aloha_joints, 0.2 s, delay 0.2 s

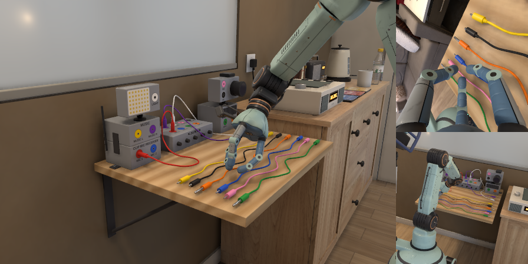R joints 8 4 120 54 62 47, 395 125 51, 0 70 -72, 0 -72 -70, 19, tips 0 -17 147, 15 9 147, -15 9 147. Torso joints 21. Base. Camera 17 776 348, 58 -77 -28, -80 -60 0
[0.134, 0.077, 2.102, 0.939, 1.085, 0.824, 0.13, 0.000, -0.017, 0.147, 0.015, 0.009, 0.147, -0.015, 0.009, 0.147, 0.021, 0.000, 0.000, 0.000]

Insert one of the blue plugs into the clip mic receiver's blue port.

[0.109, 0.082, 2.114, 0.958, 1.050, 0.810, 0.13, 0.000, -0.017, 0.147, 0.016, 0.009, 0.147, -0.015, 0.009, 0.147, 0.021, 0.000, 0.000, 0.000]
